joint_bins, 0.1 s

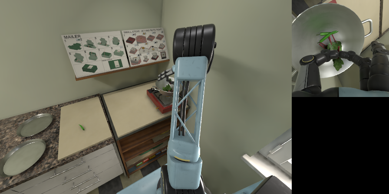R joints 28 27 -21 88 36 77 -115, 638 -367 240, 24 38 -90, 49 75 44, 0, tips 0 -16 158, 30 99 175, 0 4 158, -30 98 175. Torso joints 471. Camera 17 164 724, 70 -35 -63, -45 -89 0

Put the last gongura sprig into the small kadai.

126 130 125 130 131 125 124 0 128 125 130 128 128 128 128 131 129 128 128 128 128
